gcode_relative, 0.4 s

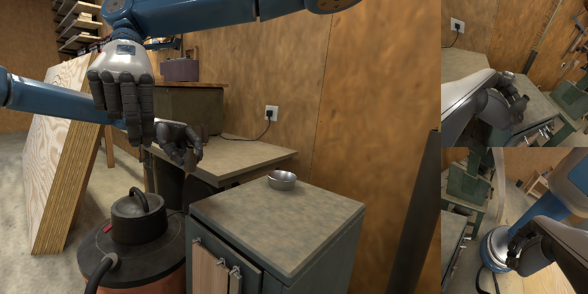R 491 -6 242, -2 -1 -100, -94 -35 2, 16, tips 22 44 177, 33 82 178, 10 81 178, -15 61 79, -31 59 72. L 694 -60 131, -64 -54 -55, -61 79 -5, 31, tips 21 -40 177, 34 -94 178, 9 -92 177, -15 -61 80, -31 -59 72. Camera 53 -195 345, 96 5 -26, 6 -100 3

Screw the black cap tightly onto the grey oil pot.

T1 G91 G1 X51.9 Y68.3 Z-4.5 A0.0 B0.0 C0.0 S1.8
T1 M100 (thumb) -1.4 -0.5 -0.1
T2 G91 G1 X-37.7 Y63.0 Z0.7 A-3.3 B5.2 C-5.6 S16.1
